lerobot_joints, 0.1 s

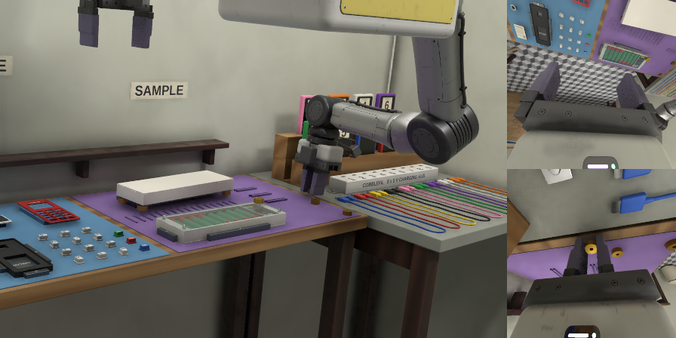R joints -4 29 11 89 36 -91 85, 370 -470 21, 1 12 -99, -100 8 0, 18. L joints 75 26 -79 116 80 -100 88, 420 51 333, 0 0 -100, 0 -100 0, 94. Torso joints 487. Base. Camera -563 778 405, 65 -73 -22, -73 -68 9
{"right_j1.pos": -3.6, "right_j2.pos": 28.5, "right_j3.pos": 11.2, "right_j4.pos": 89.0, "right_j5.pos": 35.7, "right_j6.pos": -91.4, "right_j7.pos": 84.6, "right_grip.pos": 19, "left_j1.pos": 74.9, "left_j2.pos": 26.2, "left_j3.pos": -79.2, "left_j4.pos": 116.5, "left_j5.pos": 79.6, "left_j6.pos": -99.5, "left_j7.pos": 88.2, "left_grip.pos": 100, "t1.pos": 487.0, "forward.pos": 0.0, "left.pos": 0.0, "turn_left.pos": 0.0}

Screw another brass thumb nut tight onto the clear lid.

{"right_j1.pos": -4.6, "right_j2.pos": 28.6, "right_j3.pos": 9.3, "right_j4.pos": 95.9, "right_j5.pos": 36.0, "right_j6.pos": -95.4, "right_j7.pos": 84.7, "right_grip.pos": 0, "left_j1.pos": 74.9, "left_j2.pos": 26.3, "left_j3.pos": -79.2, "left_j4.pos": 116.6, "left_j5.pos": 79.6, "left_j6.pos": -99.5, "left_j7.pos": 88.1, "left_grip.pos": 100, "t1.pos": 487.0, "forward.pos": -0.1, "left.pos": -0.2, "turn_left.pos": 0.0}
